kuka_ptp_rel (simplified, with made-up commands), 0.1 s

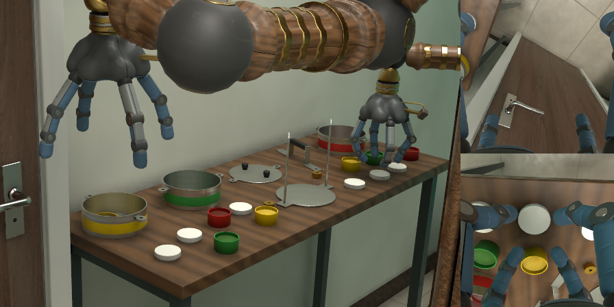R joints 101 70 -107 130 64 -90 -13, 413 -472 61, 0 0 -100, 71 71 1, 71, tips 0 -49 178, 42 0 178, 0 42 177, -42 0 177. L joints 100 93 -79 132 100 -96 16, 414 500 322, 0 0 -100, -96 29 0, 195, tips 0 110 179, 110 0 179, 0 -110 179, -110 0 179. Torso joints 406. Camera -506 1327 711, 59 -74 -32, -77 -63 4

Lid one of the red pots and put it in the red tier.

R: PTP_REL {A1 0.15, A2 -0.05, A3 -0.19, A4 -0.05, A5 -0.16, A6 0.12, A7 -0.13}
R: GRIP(74.8)
